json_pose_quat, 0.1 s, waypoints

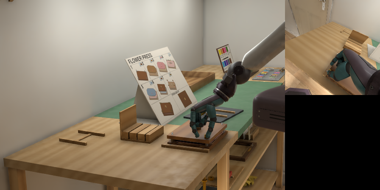R 411 35 59, -20 32 -93, 86 52 -1, 10, tips 14 27 125, 16 60 125, 7 44 74, -10 40 66, -22 39 60. Base. Camera -477 1111 505, 72 -66 -22, -68 -73 -4
{"arm": {"position": [0.411, 0.035, 0.059], "rotation": [0.167, -0.483, -0.855, -0.091], "gripper": 0.010, "thumb": [0.014, 0.027, 0.125], "index": [0.016, 0.060, 0.125], "middle": [0.007, 0.044, 0.074], "ring": [-0.010, 0.040, 0.066], "little": [-0.022, 0.039, 0.060]}, "base": [0.000, 0.000, 0.000]}

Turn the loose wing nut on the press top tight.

{"arm": {"position": [0.421, 0.038, 0.064], "rotation": [0.159, -0.454, -0.873, -0.082], "gripper": 0.004, "thumb": [0.016, 0.034, 0.124], "index": [0.016, 0.061, 0.125]}, "base": [0.000, 0.001, 0.001]}
